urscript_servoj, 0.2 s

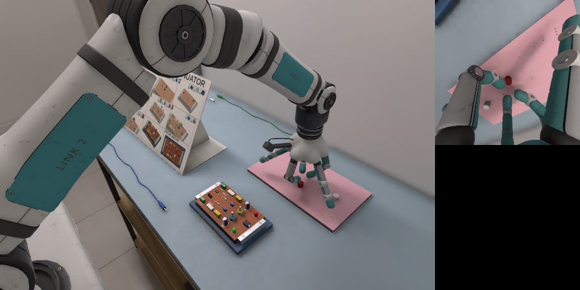R joints 1 50 79 0 52 0, 697 -11 844, 0 0 -100, 100 -1 0, 23, tips 0 -19 133, 113 -37 129, 12 16 133, -12 15 133, -112 -36 130. Torso joints 653. Base. Camera 195 -317 1403, 47 64 -61, 77 -63 -7
servoj([0.0180, 0.8695, 1.3727, -0.0013, 0.9007, -0.0051])
rq_move(218)
set_thumb([0.000, -0.019, 0.133])
set_index([0.113, -0.037, 0.129])
set_middle([0.012, 0.016, 0.133])
set_ring([-0.012, 0.015, 0.133])
set_little([-0.112, -0.036, 0.130])
set_torso([0.653])
set_base([0.000, 0.000, 0.0000])

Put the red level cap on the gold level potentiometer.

servoj([0.0167, 0.8811, 1.3717, -0.0013, 0.8896, -0.0041])
set_index([0.114, -0.037, 0.128])
set_middle([0.012, 0.016, 0.132])
set_little([-0.114, -0.037, 0.128])
set_base([0.000, 0.000, 0.0001])
